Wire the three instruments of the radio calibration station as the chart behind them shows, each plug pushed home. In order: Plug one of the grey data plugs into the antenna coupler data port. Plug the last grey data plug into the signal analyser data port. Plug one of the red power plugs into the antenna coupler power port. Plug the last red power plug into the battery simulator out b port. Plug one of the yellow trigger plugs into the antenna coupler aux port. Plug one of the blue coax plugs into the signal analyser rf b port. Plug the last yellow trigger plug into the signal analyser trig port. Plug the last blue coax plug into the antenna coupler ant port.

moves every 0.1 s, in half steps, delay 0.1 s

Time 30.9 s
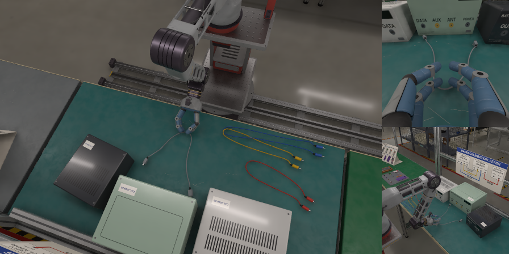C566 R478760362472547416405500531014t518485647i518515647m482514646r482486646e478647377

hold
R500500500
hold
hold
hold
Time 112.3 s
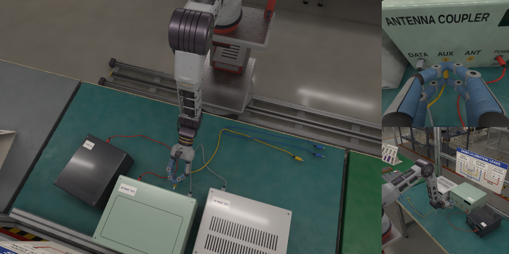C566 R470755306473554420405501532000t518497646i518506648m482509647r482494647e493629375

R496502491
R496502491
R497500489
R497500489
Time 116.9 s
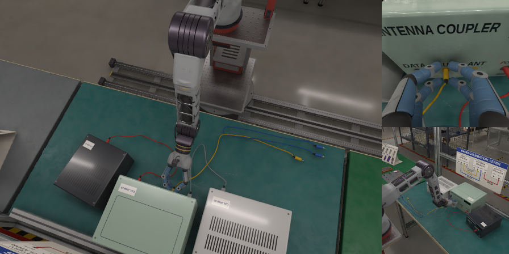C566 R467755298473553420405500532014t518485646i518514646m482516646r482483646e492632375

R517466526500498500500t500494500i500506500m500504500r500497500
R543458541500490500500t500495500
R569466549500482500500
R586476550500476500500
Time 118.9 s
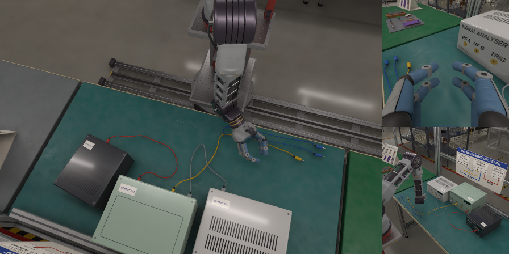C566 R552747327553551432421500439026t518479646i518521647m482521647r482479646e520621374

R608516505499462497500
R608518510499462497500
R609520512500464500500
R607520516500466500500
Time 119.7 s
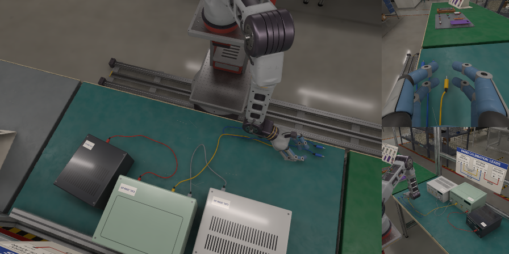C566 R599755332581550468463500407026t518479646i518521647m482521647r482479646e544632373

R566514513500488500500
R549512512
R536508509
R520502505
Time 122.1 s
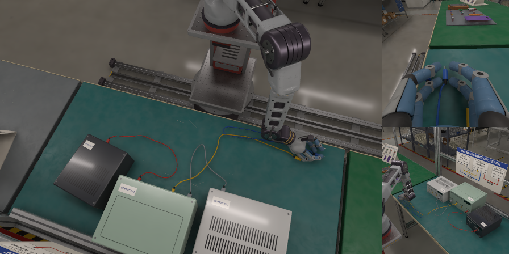C566 R617767334583549474470500405012t518486647i518514646m482514646r482486647e557645373

Rt500505500m500495500r500506499
Rt500505500i500495500m500495500r500507499
Rt500505500i500495500m500499500r500505499
Rt500505500i500495500r500502499
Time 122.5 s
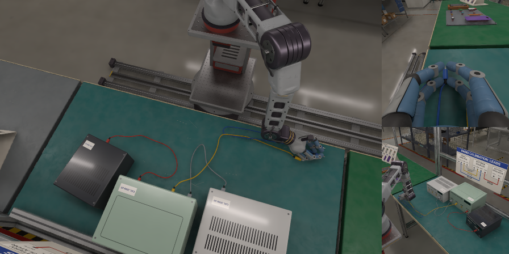C566 R617767334583549474470501405002t518492647i518510646m482510647r482489647e557645373

Rt500505500i500495500m500500499
Rt500506499i500494499
Rt500505499i500492499
Rt500507496i500490495m500492497r500509496
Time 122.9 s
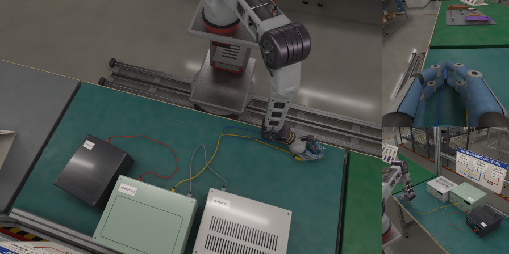C566 R617767334583549474470501405000t518496648i518508648m482511647r482489647e557645373

Rt500509496i500487494m500489497r500511496
Rm500490497r500511496
hold
Rt500509496i500487494m500490496r500512496
Rt500510495i500485493m500488495r500513495
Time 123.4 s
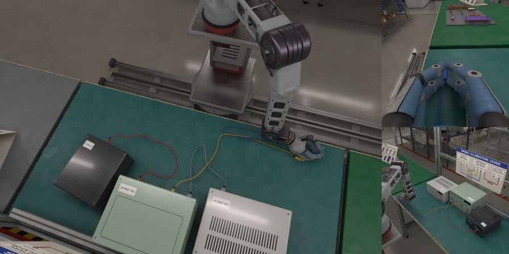C566 R617767334583549474470500405000t518496648i518507648m482509647r482490647e557645373

Rt500511494i500484492m500487494r500514494
Rt500512494i500482491m500486493r500516493
Rt500513494i500481491m500484493r500517492
Rt500514493i500480490m500483492r500518491
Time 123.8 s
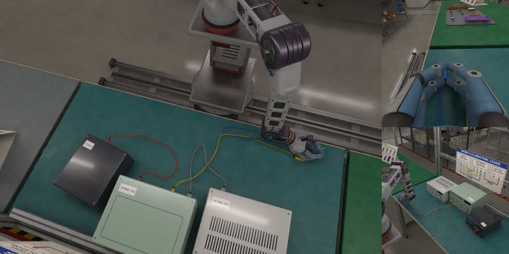C566 R617767334583549474470500405000t518496647i518507648m482509646r482491647e557645373

Ri500479489m500482492r500519491
Rt500515492i500477488m500481491r500520490
Rt500516491i500476487m500480490r500521489
Rt500517491i500475486m500479489r500522488
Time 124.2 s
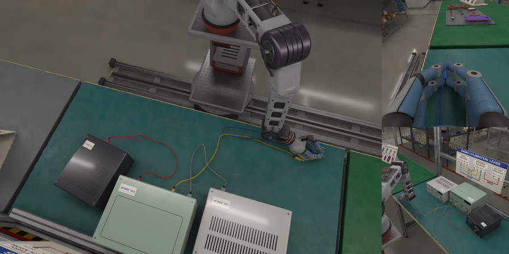C566 R617767334583549474470500405000t518497647i518507648m482508646r482491647e557645373

Rt500518490i500474485m500478488r500524487
Ri500473484m500476487r500525487
Rt500519489i500472483m500475486r500526486
Rt500520489i500471483m500474486r500527485
Rt500521488i500470482m500473485r500528484
Rt500521487i500468480m500472483r500529483
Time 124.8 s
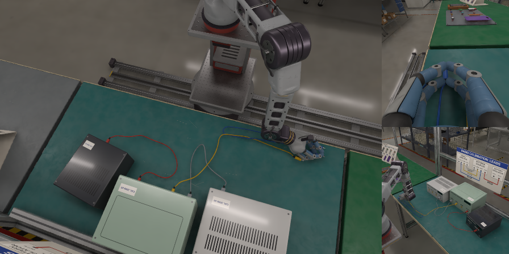C566 R617767334583549474470500405000t518497647i518507648m482508646r482492647e557645373

Rt500522486i500467479m500471482r500530482
Rt500523486i500466478m500470482r500531481
Rt500523486i500465477m500469481r500532480
Rt500524485i500464476m500468480r500533479
Rt500525484i500463475m500467478r500534478
Rt500526484i500462474m500466478r500535477
Rt500526483i500461473m500465477r500536476
Rt500527482i500460471m500464475r500537474
Rt500528481m500463474
Ri500459469m500462473r500538472
Rt500529480i500458468m500462472r500539471
R498494499t500530479i500457467m500461471r500540470
R495474497i500456466m500460470r500541470
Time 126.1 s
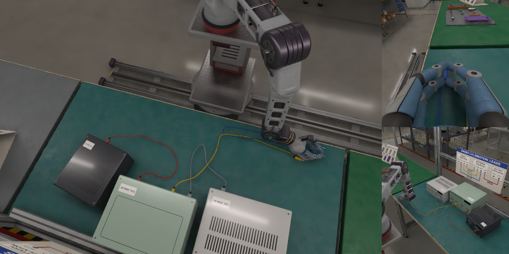C566 R617767334583549474470500405000t518498647i518507647m482508646r482492646e557645373

R486452492500506500500t500531478i500456465m500459469r500542468
R473436487500516500500t500532477i500455463m500458467r500542467
R461434484500526500500t500532476i500454462m500457466r500543466
R449444480500534500500t500533476i500453461m500457465r500544465
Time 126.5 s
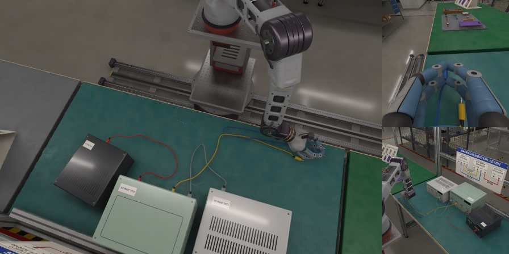C566 R613757332581549468463500407000t518498647i518507647m482508646r482492646e555637375

R446462478500538500500t500533475i500453460m500456464r500545463
R443476478500540500500t500534474i500452458m500455463r500545462
R445484479502540501500i500451457m500455462r500546461
R445490479502542501500t500534473m500454461
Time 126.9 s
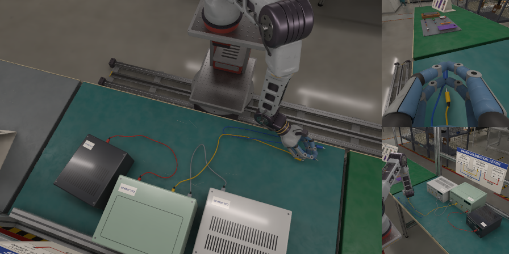C566 R602749328570549448440501420000t518498646i518507647m482508646r482492646e553626377

R448494479500542500500
R448500481500540500500
R450502482500540500500
R451502481500542500500
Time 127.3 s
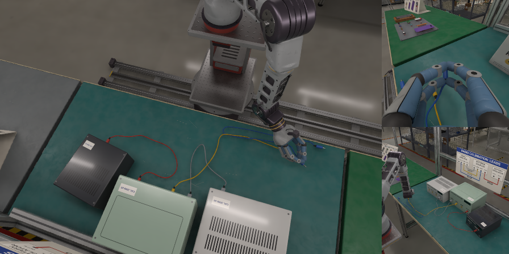C566 R590748323553550431420501440000t518498646i518507647m482508646r482492646e553624378

R451502481500542500500t500534474
R451504481502540501500
R453504482502540501500
R451504481502542501500
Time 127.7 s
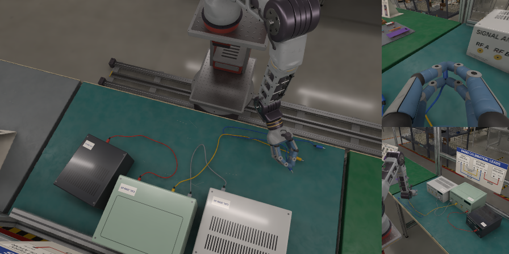C566 R579749319531550420407501465000t518498646i518507647m482508646r482492646e556624379

R449504480500542500500
R450504478500542500500
R450506475500542500500
R447508472502542501500
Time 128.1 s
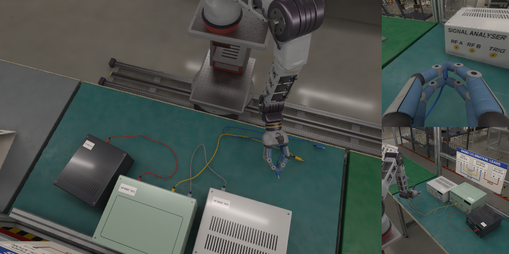C566 R568750315507551414400501493000t518498646i518507647m482508646r482492646e559624380

R448512465502540501500
R455516458501538503500
R465520452499532502500
R477520447500526500500
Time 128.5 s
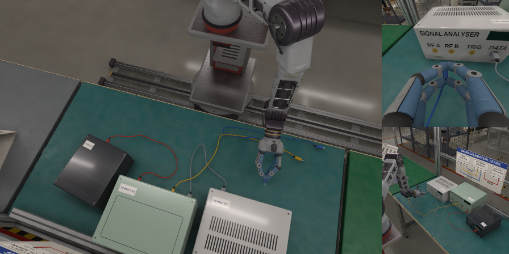C566 R557752307483551416402500520000t518498646i518507647m482508646r482492646e560627379

R484516449500518500500
R488508456
R491502472
R496500486500500500500
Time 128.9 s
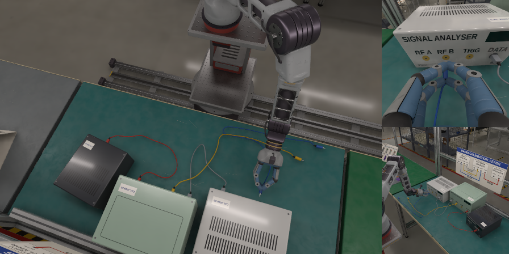C566 R554755298475551418405500530000t518498646i518507647m482508646r482492646e559633377

hold
hold
R500500500
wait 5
R499500497
R499500495
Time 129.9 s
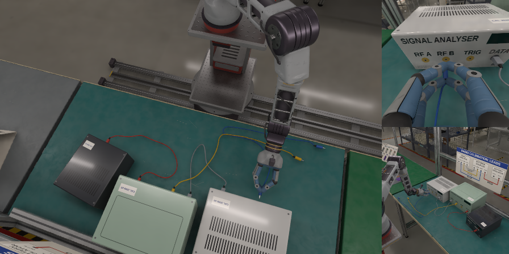C566 R553755297475551418405500530000t518498646i518507647m482508646r482492646e559634377

R496502491
R494502490
R493502489
R494502490
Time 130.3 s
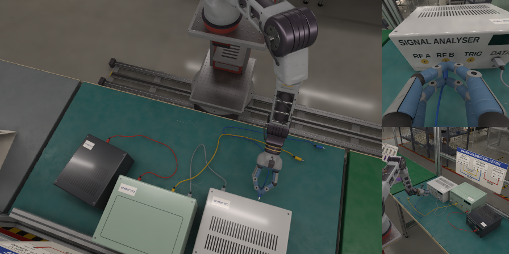C566 R553755295475551418405500530000t518498646i518507647m482508646r482492646e558634376

R494502490
R495500488
R495500488
R497500489
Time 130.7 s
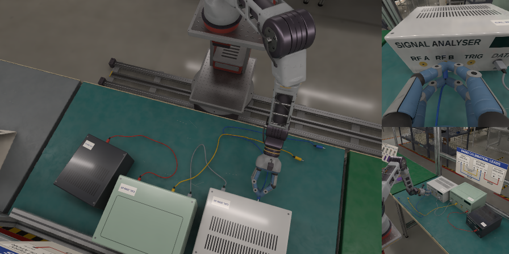C566 R551756293475551418405500530000t518498646i518507647m482508646r482492646e557635375

R498500492
R499498490501500498500
R499500490
R496498491
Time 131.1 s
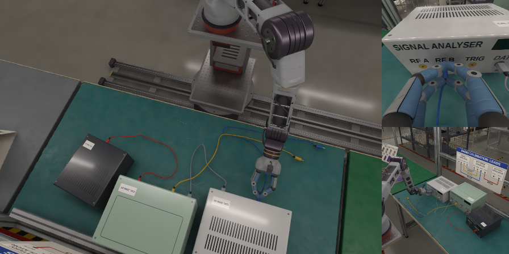C566 R551756291475552418405501530000t518498646i518507647m482508646r482492646e556636375

R496500491
R497498489
R496498486
R496498486
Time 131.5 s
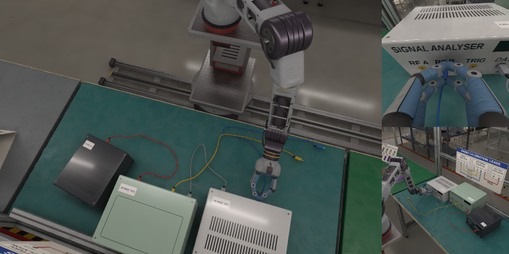C566 R551756290475552418405501530000t518498646i518507647m482508646r482492646e555636375

R496498486
R496498484
R495498481
R494496478
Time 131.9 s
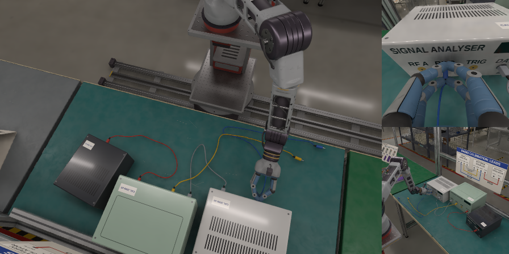C566 R550756289475553419405501530000t518498646i518507647m482508646r482492646e555636375

R493498480
R494498478
R494498475
R500500500497500501500
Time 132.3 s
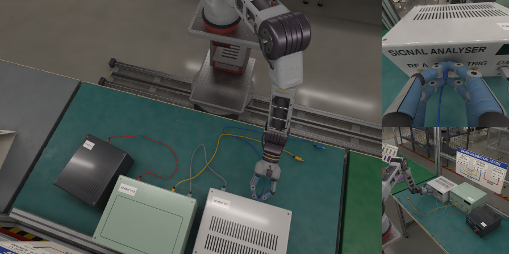C566 R550756288475554419405501530000t518498646i518507647m482508646r482492646e554636374

Rm500454462
hold
hold
hold
hold
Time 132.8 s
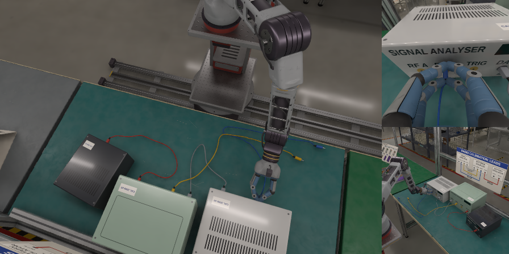C566 R550756288475553419405501530000t518498646i518507647m482508646r482492646e554636374

R500498500497502501500
hold
R501498503
hold
hold
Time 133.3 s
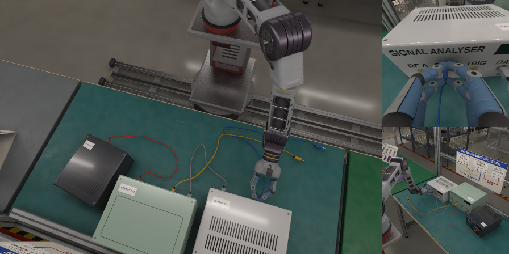C566 R550756288474552418405501531000t518498646i518507647m482508646r482492646e555636374

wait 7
R500498500t500531476i500454461m500457465r500544464
R499498497t500516488i500470479m500472482r500528481
Rt500495498i500496495m500496496r500504496
Rt500487500i500509499m500508500r500492500
Rt500489501m500509501r500491501
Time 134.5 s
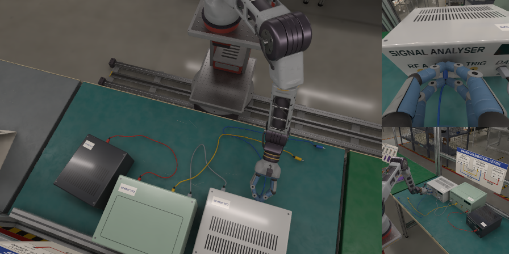C566 R550756288474552418405501531000t518495645i518506646m482508646r482492646e555636374

Rm500510502r500490502
R501498503i500504501m500504501r500496501
R505484515t500496500i500505500m500504500r500496500
R512466528500496500500t500494500i500506500m500504500r500496500
